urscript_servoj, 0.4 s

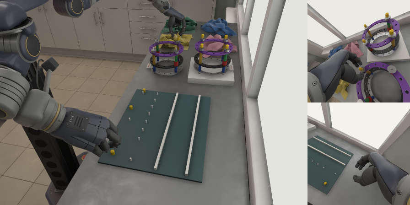R joints 95 62 -48 98 85 -96 2, 378 -452 232, 3 34 -94, 100 -9 0, 24, tips 15 27 125, 24 66 125, 7 67 125, -10 40 66, -22 39 60. L joints 62 93 -89 95 62 -70 60, 556 330 184, 0 0 -100, -93 -37 0, 25, tips 15 -27 124, 24 -67 125, 6 -67 125, -10 -40 66, -21 -38 59. Torso joints 655. Base. Camera 548 -823 641, -9 78 -62, 100 8 -4
servoj([1.6632, 1.0875, -0.8343, 1.7048, 1.4761, -1.6702, 0.0421]) # right
rq_move(191) # right
set_thumb([0.015, 0.027, 0.125]) # right
set_index([0.024, 0.066, 0.125]) # right
set_middle([0.007, 0.067, 0.125]) # right
set_ring([-0.010, 0.040, 0.066]) # right
set_little([-0.022, 0.039, 0.060]) # right
servoj([1.0838, 1.6269, -1.5456, 1.6651, 1.0763, -1.2304, 1.0549]) # left
rq_move(189) # left
set_thumb([0.015, -0.027, 0.124]) # left
set_index([0.024, -0.067, 0.125]) # left
set_middle([0.006, -0.067, 0.125]) # left
set_ring([-0.010, -0.040, 0.066]) # left
set_little([-0.021, -0.038, 0.059]) # left
set_torso([0.655])
set_base([0.000, 0.000, 0.0000])

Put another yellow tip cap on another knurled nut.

servoj([1.6615, 1.0908, -0.8325, 1.7035, 1.4780, -1.6712, 0.0443]) # right
rq_move(190) # right
set_thumb([0.015, 0.027, 0.124]) # right
set_index([0.024, 0.067, 0.125]) # right
set_middle([0.006, 0.067, 0.125]) # right
set_little([-0.021, 0.039, 0.060]) # right
servoj([0.9977, 1.6274, -1.5726, 1.8761, 1.0057, -1.3261, 1.2749]) # left
set_middle([0.006, -0.068, 0.125]) # left
set_little([-0.021, -0.039, 0.059]) # left
set_torso([0.653])
set_base([0.000, 0.000, 0.0003])
